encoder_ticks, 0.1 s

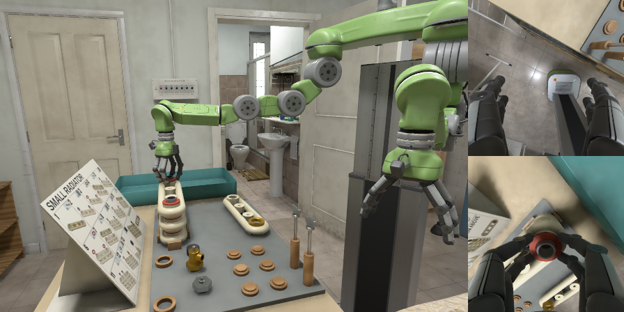R joints 33 48 26 20 142 116 -93, 589 -529 155, 0 1 -100, -93 -37 0, 36, tips 19 -26 146, 18 26 146, -18 26 146, -18 -27 146. L joints 8 -27 93 51 70 -160 152, 461 251 210, 0 0 -100, 0 -100 0, 126, tips 18 74 147, 18 -74 147, -18 -74 147, -18 74 147. Torso joints 836. Base. Camera 1043 424 458, -62 -75 -21, -77 64 -2
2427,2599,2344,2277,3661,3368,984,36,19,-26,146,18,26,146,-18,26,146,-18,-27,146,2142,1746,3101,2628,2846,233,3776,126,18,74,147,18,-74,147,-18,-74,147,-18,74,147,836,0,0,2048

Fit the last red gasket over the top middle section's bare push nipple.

2427,2597,2345,2278,3661,3368,984,22,19,-24,145,18,23,145,-18,22,145,-18,-22,145,2142,1746,3101,2628,2846,233,3776,126,18,74,147,18,-74,147,-18,-74,147,-18,74,147,836,0,0,2048
